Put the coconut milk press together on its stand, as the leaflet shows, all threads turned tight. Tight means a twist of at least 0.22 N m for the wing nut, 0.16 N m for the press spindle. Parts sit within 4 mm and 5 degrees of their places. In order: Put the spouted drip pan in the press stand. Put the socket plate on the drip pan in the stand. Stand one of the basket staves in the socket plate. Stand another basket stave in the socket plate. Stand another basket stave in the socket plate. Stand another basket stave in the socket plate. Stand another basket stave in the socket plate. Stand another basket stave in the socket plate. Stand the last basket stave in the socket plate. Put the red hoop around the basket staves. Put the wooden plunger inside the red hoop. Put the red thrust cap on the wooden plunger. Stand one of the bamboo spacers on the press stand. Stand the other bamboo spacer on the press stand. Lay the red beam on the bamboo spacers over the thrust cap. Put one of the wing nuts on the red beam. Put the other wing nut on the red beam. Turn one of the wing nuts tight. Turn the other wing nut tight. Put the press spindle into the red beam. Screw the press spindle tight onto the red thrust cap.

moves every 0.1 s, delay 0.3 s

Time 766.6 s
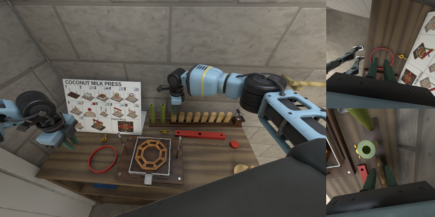C545 R514631374500600500501500600026e570557324 L410615312499600499507501600018e372536251 E484545

hold
hold
R500500501500500500475
hold
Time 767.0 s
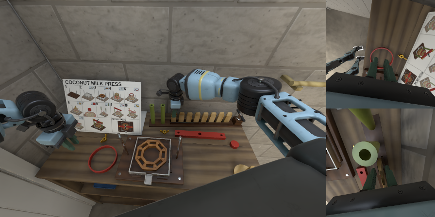C545 R514635373500600499500501600026e569559323 L410615312499600499507501600018e372536251 E484545

R500500500
hold
hold
hold
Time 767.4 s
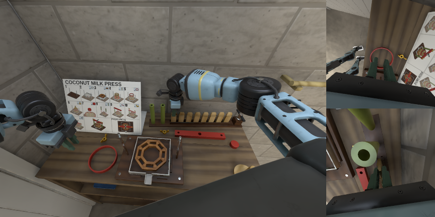C545 R514635374500600499500501600007e569559323 L410615312499600499507501600018e372536251 E484545

R500493500
R500486500
R499479499
R497477495500502500500
R489474483500507500500
